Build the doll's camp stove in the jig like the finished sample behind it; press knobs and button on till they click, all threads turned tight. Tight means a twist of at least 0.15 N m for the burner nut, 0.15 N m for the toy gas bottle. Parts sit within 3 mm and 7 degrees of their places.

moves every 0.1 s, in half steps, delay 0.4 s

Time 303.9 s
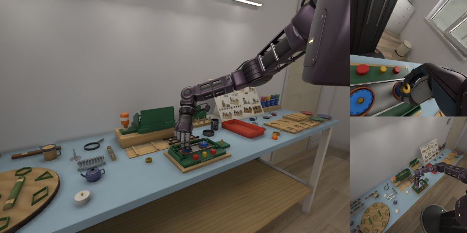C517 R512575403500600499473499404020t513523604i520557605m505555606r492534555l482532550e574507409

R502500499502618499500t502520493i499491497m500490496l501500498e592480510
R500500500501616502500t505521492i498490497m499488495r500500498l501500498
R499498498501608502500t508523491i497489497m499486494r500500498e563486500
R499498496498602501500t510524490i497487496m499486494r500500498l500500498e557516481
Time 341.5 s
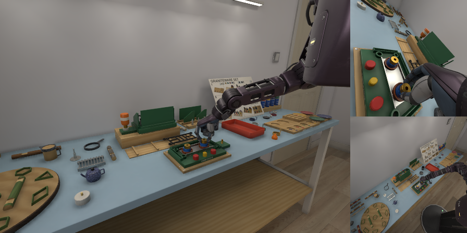C517 R530574413500600499414501551017t512524605i520553605m505554605r492534548l482535543e614507400

Rt500495500i500504500m500504500
Rt501495499i500506499m500505499r500500502l500498502
Rt501497500m500504500r500499505l500498505
Ri500502500
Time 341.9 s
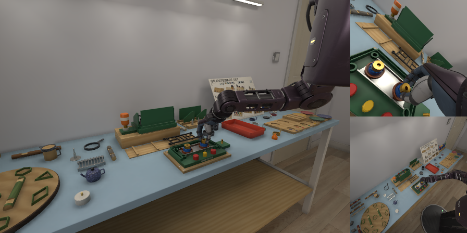C517 R530574413500600500450500586020t512522605i520555606m505555606r492534548l482535543e611523388

R499500498500494500500
R499500498500458500500r500500502
R499500498499414498500m501500500r500500502l501500501
R499500498499382498500l501500501
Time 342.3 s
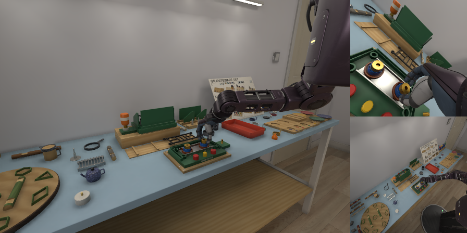C517 R531574413500600500450500587029t512518604i520560605m505560605r492534551l482533546e610523388

R501500497500376500500l500500501
R500498500499390503500r500500501l500500501
R501496502499408503500l500500501
R501496504500424500500
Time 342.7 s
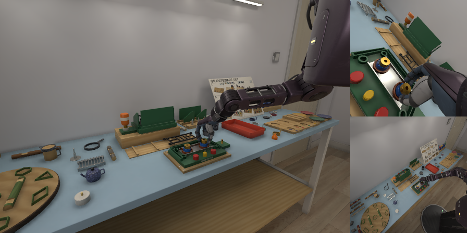C517 R530574412501600500424501565030t512518605i520560605m505561606r492533554l482533548e613517393

R501498502500428500500
R500498500500422500500
R498498497500416500500
R495496496499408503500t500506500i500495500m500494500e455526504
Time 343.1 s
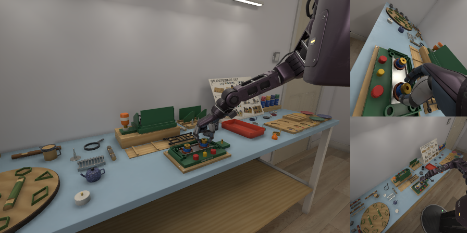C517 R531574412501600500400501503030t512518605i520560605m506560606r492533555l482533550e612499406

R496498498498394501500
R498498497498394501500t500506500i500495500m500494500
R498498497500428500500t500502499i500499499m500499499
R501498497500468500500t501508498i499496499m499497498r500501499l500500499
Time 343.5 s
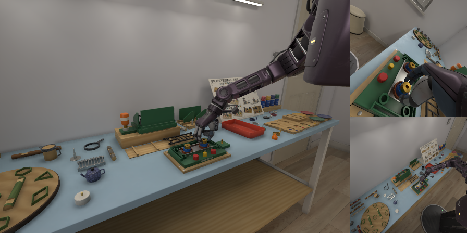C517 R531574413501600500411501455029t512518605i520560605m506560606r492533555l482533550e606497409

Rt502515495i499494498m499494497r500500497l500500498
R503498498502514499500t501511497i499495499m500495498l501500498
R501500497502556499500t502512496i499494498m500495498l501500498
R501498497502594499500t502514496i499492498m500494498r500500498l501501498
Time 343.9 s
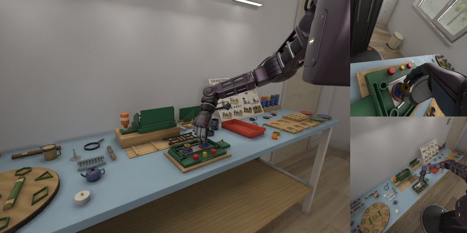C517 R530574413500600500450500414019t512523604i520556605m505555605r492534555l482533550e594503410

R501498497500606500500t503516494m500493497r500500498l500500498
R502498499500596500500t503518493i499491497m500492497r500500498l500500498
R502500499501588502500i498490497r500500498l500500498
R499498496501582502500r500500498
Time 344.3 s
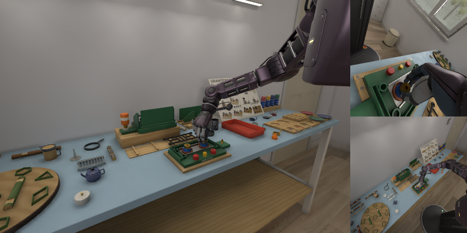C517 R530574413501600500427501432017t512525604i520555605m505554604r492533552l483533547e600501409

R498498494499576503500t503517494r500500498l500501498e530502487
R498498494498572501500e532530473
R498500494498584501500
R497500495500602500500r499501499l500501499
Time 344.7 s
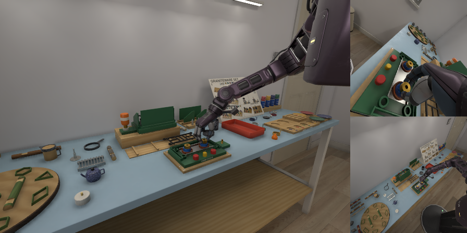C517 R531574413501600501403501478016t512526603i520555605m506554604r492533550l482533545e607496409

R498498497501620502500
R499498498503628501500
R500498500502606499500t503509498i500495499m500496499e469594434
R500498500502562499500t499500500i500499500m500501500r501499501l500499500
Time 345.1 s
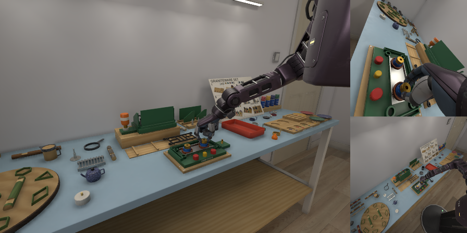C517 R531574413501600499407501536016t510525603i520554605m505554604r492533548l482534543e614504402

Rt499498500i500502500m500502500
Rt500496500i499504500m500504500
Rm500504500
hold
